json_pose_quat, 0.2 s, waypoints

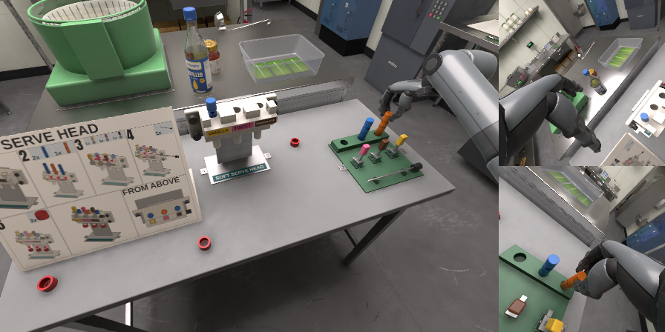R 717 -435 109, 0 0 -100, 95 31 0, 13, tips 17 31 123, 25 61 124, 6 60 125, -13 40 64. L 577 193 484, 0 0 -100, -100 0 0, 96, tips 17 13 122, 29 -106 123, 6 -107 125, -18 -107 121. Base. Head 0 50. Camera 128 0 551, 65 0 -76, 0 -100 0
{"right": {"position": [0.717, -0.435, 0.109], "rotation": [0.000, 0.588, 0.809, 0.001], "gripper": 0.013, "thumb": [0.017, 0.031, 0.123], "index": [0.025, 0.061, 0.124], "middle": [0.006, 0.060, 0.125], "ring": [-0.013, 0.040, 0.064]}, "left": {"position": [0.577, 0.193, 0.484], "rotation": [0.001, 0.707, -0.708, 0.000], "gripper": 0.096, "thumb": [0.017, 0.013, 0.122], "index": [0.029, -0.106, 0.123], "middle": [0.006, -0.107, 0.125], "ring": [-0.018, -0.107, 0.121]}, "base": [0.000, 0.000, 0.000], "head": [-0.001, 0.864]}

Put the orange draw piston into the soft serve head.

{"right": {"position": [0.718, -0.432, 0.141], "gripper": 0.000, "thumb": [0.020, 0.059, 0.112], "index": [0.024, 0.046, 0.119], "middle": [0.006, 0.045, 0.118], "ring": [-0.013, 0.040, 0.061]}}
